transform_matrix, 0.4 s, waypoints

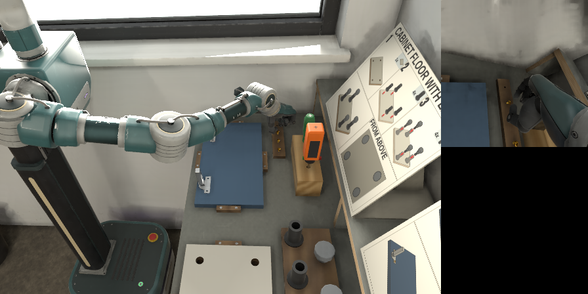R 670 193 34, 8 -7 -99, 59 81 -1, 6, tips 17 32 107, 18 62 108, 6 44 74, -10 40 66, -21 39 59. Base. Camera 608 -721 851, -11 70 -70, 99 10 -6
matrix: -0.804 0.590 0.076 0.670 0.586 0.808 -0.068 0.193 -0.101 -0.010 -0.995 0.034; gripper: 0.006; thumb: 0.017 0.032 0.107; index: 0.018 0.062 0.108; middle: 0.006 0.044 0.074; ring: -0.010 0.040 0.066; little: -0.021 0.039 0.059
base: 0.000 0.000 0.000

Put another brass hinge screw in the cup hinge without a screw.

matrix: -0.782 0.619 0.076 0.672 0.615 0.786 -0.066 0.193 -0.101 -0.005 -0.995 0.024; gripper: 0.005; thumb: 0.017 0.031 0.107; index: 0.018 0.061 0.108
